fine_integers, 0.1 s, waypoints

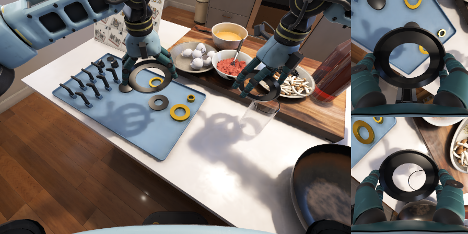R 471 -237 200, 3 2 -100, 40 -92 -1, 112, tips 18 -66 131, 19 64 131, -19 66 131, -19 -66 131. L 504 79 200, 2 -3 -100, 16 -99 3, 112, tips 19 73 126, 19 -73 126, -19 -73 126, -19 73 126. Base. Head 0 55. Camera 128 2 523, 57 0 -82, 0 -100 0
47114,-23663,19963,-30589,-6332,-537,11170,1835,-6648,13062,1857,6448,13145,-1857,6582,13051,-1857,-6625,13070,50353,7871,20007,31011,2534,218,11170,1902,7285,12596,1857,-7328,12603,-1857,-7339,12628,-1857,7338,12612,0,0,0,14,9602

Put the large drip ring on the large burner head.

47037,-23613,19972,-30566,-6330,-562,9917,1744,-5352,13463,2057,4247,13645,-1657,4382,13550,-1657,-4541,13568,50272,7905,20068,31057,2530,238,11170,1826,4096,13387,1957,-2428,13303,-1757,-2139,13327,-1757,2537,13313,181,-6454,-1304,87,9569
